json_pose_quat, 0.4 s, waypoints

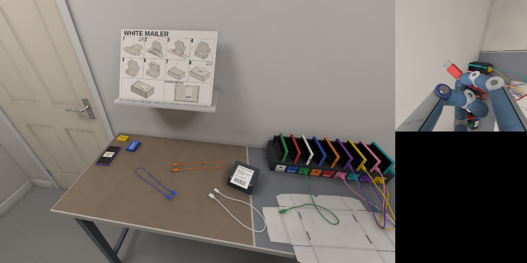R 409 -535 522, 78 -45 -43, -37 22 -90, 12, tips 0 28 102, 5 4 143, -7 3 144. Base. Camera 26 165 722, 79 13 -60, 17 -99 0
{"arm": {"position": [0.409, -0.535, 0.522], "rotation": [0.267, -0.419, 0.734, -0.462], "gripper": 0.012, "thumb": [0.000, 0.028, 0.102], "index": [0.005, 0.004, 0.143], "middle": [-0.007, 0.003, 0.144]}, "base": [0.000, 0.000, 0.000]}

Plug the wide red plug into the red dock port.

{"arm": {"position": [0.393, -0.488, 0.493], "rotation": [0.255, -0.433, 0.747, -0.436], "gripper": 0.009, "thumb": [0.000, 0.028, 0.101], "index": [-0.006, 0.002, 0.137], "middle": [0.000, 0.003, 0.141]}}
